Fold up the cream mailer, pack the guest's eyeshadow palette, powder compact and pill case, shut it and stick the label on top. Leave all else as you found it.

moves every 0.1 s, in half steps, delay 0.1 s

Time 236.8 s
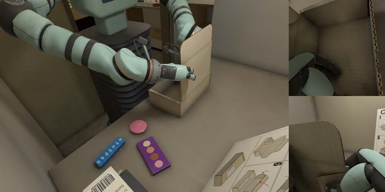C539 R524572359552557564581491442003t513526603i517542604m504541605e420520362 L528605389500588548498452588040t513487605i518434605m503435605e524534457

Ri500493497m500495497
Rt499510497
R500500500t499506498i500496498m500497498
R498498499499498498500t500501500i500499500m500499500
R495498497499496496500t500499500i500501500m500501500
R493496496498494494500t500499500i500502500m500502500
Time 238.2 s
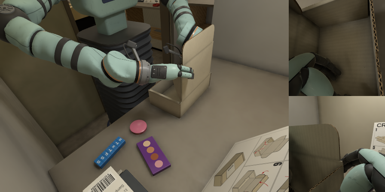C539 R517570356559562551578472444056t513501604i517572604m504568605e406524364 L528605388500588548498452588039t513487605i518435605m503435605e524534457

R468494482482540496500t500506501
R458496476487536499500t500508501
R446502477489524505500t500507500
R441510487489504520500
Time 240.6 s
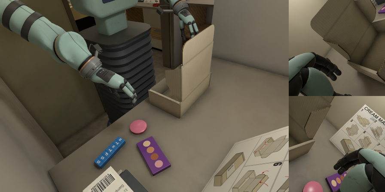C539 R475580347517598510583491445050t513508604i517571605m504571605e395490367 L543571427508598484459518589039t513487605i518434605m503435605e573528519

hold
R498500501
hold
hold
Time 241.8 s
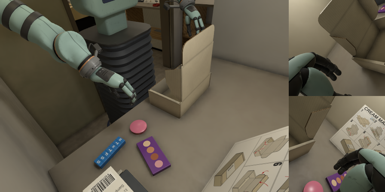C539 R475580347516598509584491447050t513508604i517571605m504571605e397489366 L546570429507598484461517590039t513487605i518434605m503435605e573527521

R536496449479446508500t500488500i500511500m500512500
R535496447477446508500
R534496449479448506500e571508487
R533496452479448506500i500502500e557524489 L499496504
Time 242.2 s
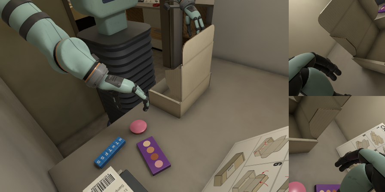C539 R483580334510600499599490487072t513497604i518581605m504582605e414487363 L546570429507599484461517590039t513487605i518434605m503435605e573527521

R530496450477448506500e553534490
R528498451479448506500e553542490
R528506457481452505500e556550493
R524516465483458505500e555556496
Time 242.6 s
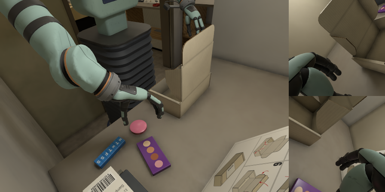C539 R490580323508599487596496529074t513496604i518583605m504583605e426495361 L546570429507598484461517590039t513487605i518434605m503435605e574527521

R515542477488476503500e543564499
R506562492e532564502
R498574501498500501500
R497572503
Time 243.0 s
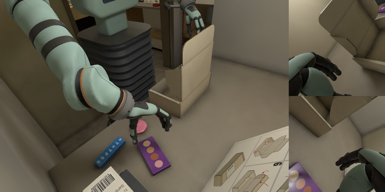C539 R493591318509598482590500544074t513496604i518583605m504583605e433509362 L546570429507598484461517590039t513487605i518434605m503435605e573527521

R499544502
hold
R499498504
R499496504
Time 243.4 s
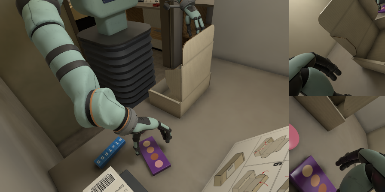C539 R493600318508598482590500544074t513496604i518583605m504583605e435515362 L546570429507598484461517590039t513487605i518434605m503435605e573527521

R498498501
R497516497500504500500
R494534493
R495538495499504498500
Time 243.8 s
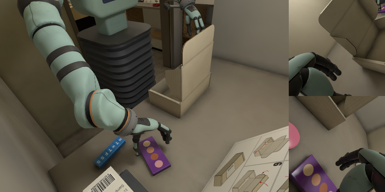C539 R492603317508598482591500542074t513496604i518583605m504583605e436520364 L546570429507598484461517590039t513487605i518434605m503435605e573527521

R498530501
R499514504498500501500
hold
hold
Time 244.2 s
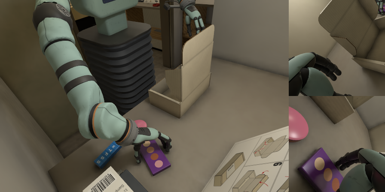C539 R492608316508598481591500541074t513496604i518583605m504583605e438525365 L546570429507598484461517590039t513487605i518434605m503435605e573527521

hold
Rt500507500i500493500m500494500
Rt500512500i500488500m500489500
Rt500513500i500488500m500488500
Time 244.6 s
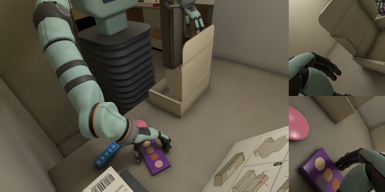C539 R492608316508598481591500541063t513501604i518577605m504578605e438525365 L546570429507598484461517590039t513487605i518434605m503435605e573527521

Rt500505500i500497500m500498500
Rt500514500i500491500m500496500
Rt501524497i500485499m500493499
R499486502t502529495i500480498m500490499
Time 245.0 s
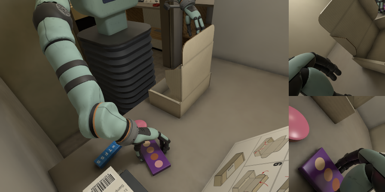C539 R492608316508598481591500541051t513508605i518572605m504573605e438525365 L546570429507598484461517590039t513487605i518434605m503435605e573527521

R499470502t502527495
R499442502t502526495m500490498
R499410504t501523496i499484498m500491499
R498396509t501520497i499486499m500492499
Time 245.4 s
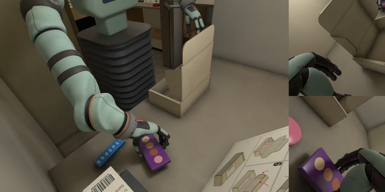C539 R492597316508598481591500541050t513509605i518571605m504572605e433512362 L546570429507599484461517590039t513487605i518434605m503435605e573527521

R498398515t501517498i499488499m500494499
R493420535502508499500t501515498i500489499
R487452566502524499500t501513498i500490499m500495499
R483476590502534499500t501513499i500491500
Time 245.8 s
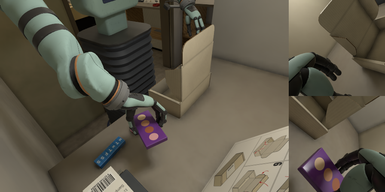C539 R491581324507598480594500533051t513508604i518571605m503572605e423493361 L546570429507598484461517590039t513487605i518434605m503435605e573527521

R480488603501536502500m500496500
R480494609502536501500t501515499
R480496609502536499500t501516499i499489499m500495500
R485496606500536500500t501519498i499487499m500493499e498472509
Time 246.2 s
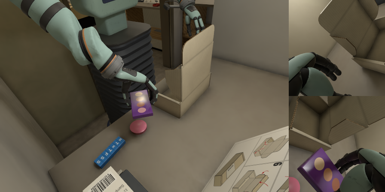C539 R486580347501598479600500505051t513508604i518571606m503572606e417480365 L546570429507598484461517590039t513487605i518434605m503435605e573527521

R493498603500538500500t501520498i499486499e498496501
R508502597501536502500e512520493
R530504589501536502500e536540486
R552506579501536502500e572548489
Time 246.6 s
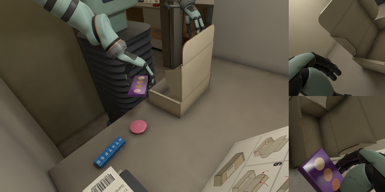C539 R488580368495598480597500475051t513508605i517571606m503572605e420484363 L546570429507598484461517590039t513487605i518434605m503435605e573527521

R571508570500536500500e608538500
R583510561500536500500e628528513
R591510546500536500500e630524529
R596510532498536499500
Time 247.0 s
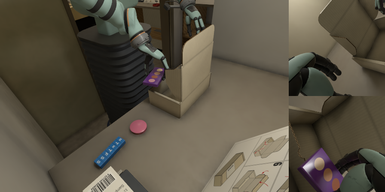C539 R506583381488598483586501449051t513508605i517571606m503572605e446490366 L546569429507598484461517590039t513487605i518434605m503435605e573526521

R599514515498536499500t500521497i500486498
R580506503499528498500
R535502501499514498500
R506498498t501520497
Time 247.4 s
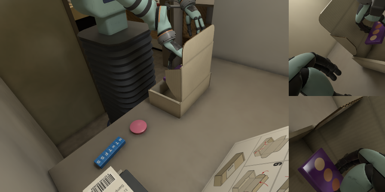C539 R522586384485598485574501433051t513508605i517571605m503572605e463495374 L546570429507598484461517590039t513487605i518434605m503435605e573527521

hold
Rt501518498i500488499m500494499
hold
Rt501517498i500489499m500495499
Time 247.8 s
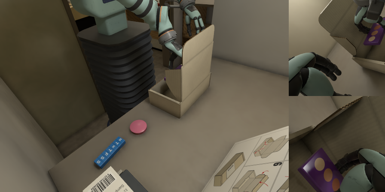C539 R522586383486598485574500433051t513508605i518571605m503572605e463495373 L546570429507598484461517590039t513487605i518434605m503435605e573527521

R497498497
Rt501516498
R498496499
hold
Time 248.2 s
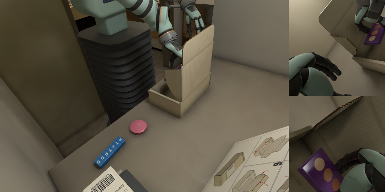C539 R522586383486598485574500433051t513508604i518571605m503572605e462495373 L546570429507598484461517590039t513487605i518434605m503435605e573527521

hold
R507532494
R513568488
R510582491e520566511
R501578498e516562512
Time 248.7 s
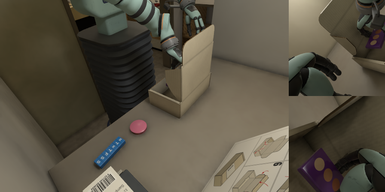C539 R524596381485598485574501433051t513507604i518571605m503572605e465505375 L546570429507598484461517590039t513487605i518434605m503435605e573527521

R496556501e509548510
R496532501
R496512501
hold
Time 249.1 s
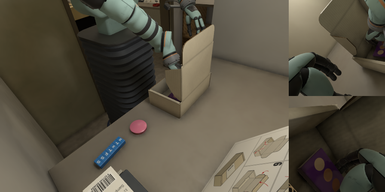C539 R524607381485598485574501433051t513507604i518571605m503572605e466512376 L546570429507598484461517590039t513487605i518434605m503435605e573527521

hold
hold
Rt501508500i500495500m500498500
R498498501t501500500i500500501m500499500
Rt500499500i500501500m500501500
